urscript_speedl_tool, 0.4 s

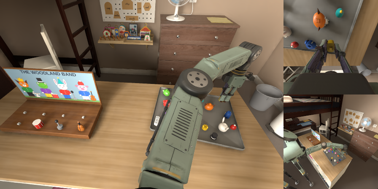R 436 489 532, 0 100 0, 10 0 99, 21. Base. Head 5 42. Camera 1354, 0 67 74, 100 0 0

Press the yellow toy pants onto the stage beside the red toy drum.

speedl(in_tool([-0.001, 0.001, -0.042, 0.00, 0.00, 0.00]), a=5)
rq_move(230)
set_base([0.000, 0.000, 0.000])
set_head([0.00, 0.00])
